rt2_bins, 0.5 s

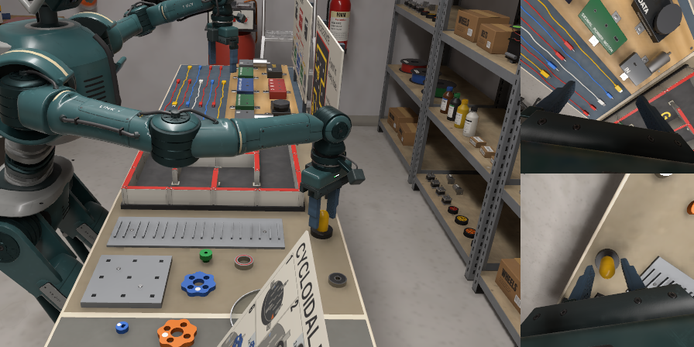R 628 -237 891, 0 0 -100, -71 -70 -1, 48. L 386 438 1038, 0 0 -100, 57 -82 0, 110. Base. Camera 463 -1153 1448, 3 89 -45, 100 -2 3

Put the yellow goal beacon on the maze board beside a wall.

0 128 128 123 128 128 128 236 128 128 128 128 128 128 0 128 128 128
